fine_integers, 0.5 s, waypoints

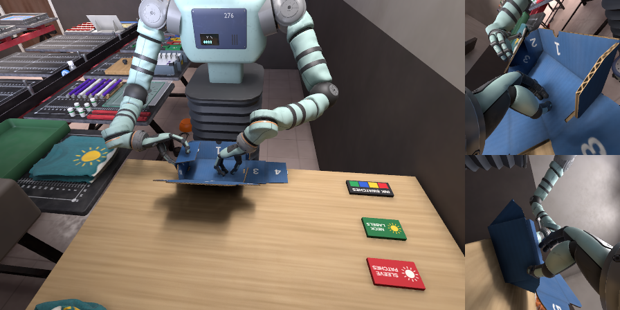R 458 -79 72, 33 71 -62, -38 70 60, 42, tips 13 12 105, 17 66 105, 4 67 105. L 451 70 13, 14 -1 -99, -2 100 -1, 10, tips 14 -31 101, 17 -50 102, 3 -58 104. Base. Camera 1010 164 562, -76 -11 -64, -12 99 -3
45766,-7861,7213,-3261,24496,10155,4226,1263,1162,10476,1731,6624,10489,351,6673,10495,45123,7020,1297,-309,29983,-116,1004,1357,-3134,10137,1717,-4997,10223,342,-5799,10426,0,0,0

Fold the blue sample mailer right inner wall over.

45576,-4944,6738,-3335,24450,10291,4104,1273,1272,10367,1731,6672,10489,354,6671,10500,45131,7172,761,-301,29996,-13,4742,1251,-987,10471,1879,-7506,10573,344,-6277,10543,11,10,0
